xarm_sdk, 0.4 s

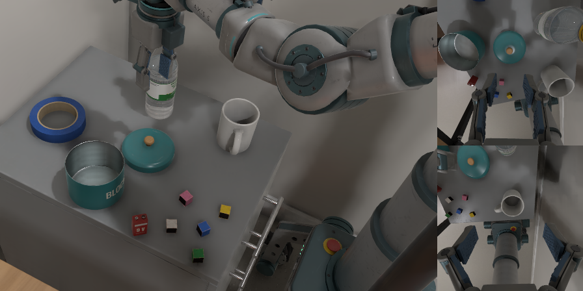R 450 -43 284, 0 0 -100, 0 -100 0, 96. L 551 78 215, -1 1 -100, -29 -96 0, 42. Camera 241 660 800, 18 -64 -75, -89 -43 15
right.set_servo_cartesian([450.1, -43.1, 284.0, -180.0, 0.3, 0.0])
right.set_gripper_position(850)
left.set_servo_cartesian([551.1, 78.2, 214.8, -179.9, 0.6, -16.9])
left.set_gripper_position(370)

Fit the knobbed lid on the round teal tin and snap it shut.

right.set_servo_cartesian([450.3, -43.5, 245.2, -180.1, 0.1, 0.0])
left.set_servo_cartesian([551.0, 77.6, 176.4, -179.8, 0.6, -16.9])
